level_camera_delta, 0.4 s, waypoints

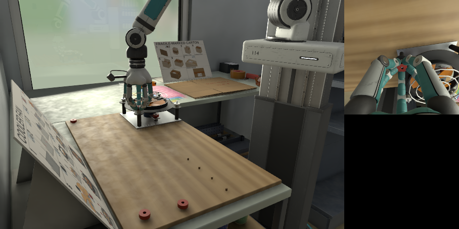R -125 319 1000, 0 100 0, 55 0 83, 18, tips 0 -16 146, 16 -7 146, 11 13 146, -10 14 146, -16 -4 146. Base. Camera 1243, 0 33 94, 100 -1 0

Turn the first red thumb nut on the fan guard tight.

R500500500500501500508t500495499i505497499m504504500r498504499l495499499 B500500500
